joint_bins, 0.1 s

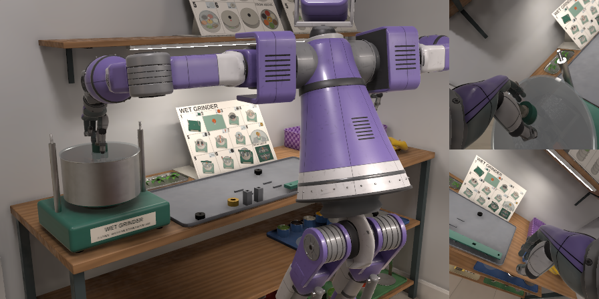R joints 98 106 -81 121 86 -50 9, 378 -423 292, 0 0 -100, 99 15 0, 16, tips 15 31 124, 23 62 126, 7 62 125, -10 40 66. L joints 106 112 -95 103 94 -46 -10, 335 558 253, -1 2 -100, -100 -3 1, 69, tips 15 -6 125, 23 -92 125, 6 -88 125, -10 -40 65. Torso joints 479. Base. Camera -1098 742 610, 90 -36 -26, -37 -93 0

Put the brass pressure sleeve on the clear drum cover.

128 128 128 128 128 128 128 43 128 128 128 128 128 128 128 128 128 128 128 128 128 128 129 128 128 127 128 178 128 128 128 128 128 128 128 128 128 128 128 128 128 128 128 128
